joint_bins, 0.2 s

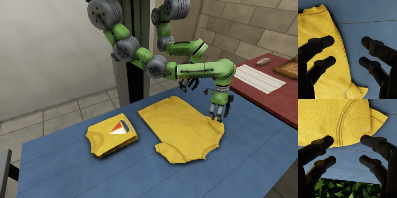R joints -43 32 21 52 132 110 85, 564 176 83, 32 0 -95, -17 98 -6, 39, tips 18 -28 147, 18 27 146, -18 27 147, -18 -27 147. L joints -4 -66 84 93 56 -143 -36, 312 183 101, 0 0 -100, 10 100 0, 40, tips 19 28 147, 18 -28 147, -18 -27 147, -18 28 147. Torso joints 709. Base. Camera 762 -388 612, -63 40 -67, 51 86 2

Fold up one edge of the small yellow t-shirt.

122 144 115 116 131 117 154 80 128 128 128 128 128 128 128 128 128 128 127 128 123 125 119 142 132 124 154 80 128 128 128 128 128 128 128 127 128 128 128 128 128 128 128 128
